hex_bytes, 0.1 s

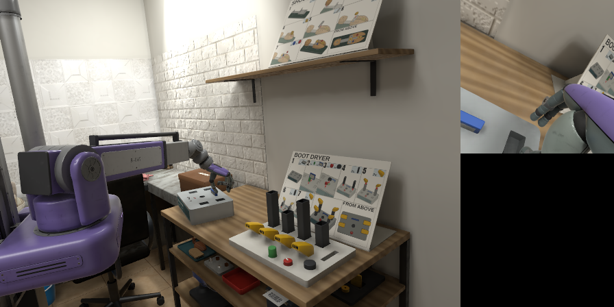R -73 408 1305, -2 100 1, 98 1 18, 38, tips 15 21 122, 23 74 123, 7 74 123, -8 31 78, -18 32 70. Camera 529, -2 19 98, 100 9 0

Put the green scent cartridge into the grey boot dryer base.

6E185B8058347FF8C1976800800800800800800800800800800800800800800800
